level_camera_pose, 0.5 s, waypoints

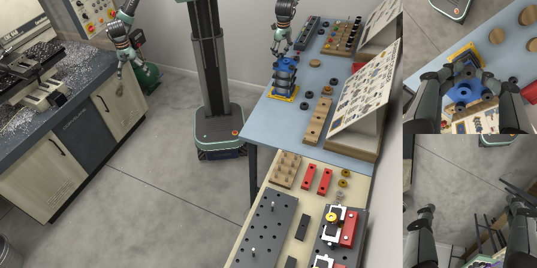R -456 768 1131, 2 99 -12, 100 -2 1, 126, tips 0 -75 146, 12 74 147, -12 74 147. L 285 818 1225, 0 100 0, 91 0 42, 19, tips 0 19 145, 12 -18 146, -12 -18 147. Base. Camera 1866, -11 74 66, 99 15 0
R386692533502599488600498501126t500500500i500500500m500500500 L571704556500600500591500542019t500500500i500500500m500500500 B500500500

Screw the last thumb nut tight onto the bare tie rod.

L571704556500600500577500437004t500490496i500507498m500507498
